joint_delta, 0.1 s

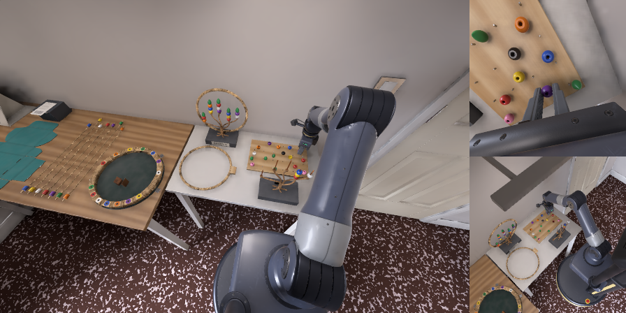R joints 6 55 69 0 56 99, 598 -56 45, -1 0 -100, 97 -26 -1, 19. Torso joints 498. Base. Camera 14 168 714, 58 12 -81, 20 -98 0

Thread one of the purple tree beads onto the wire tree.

R500431553500517500490 B500500500
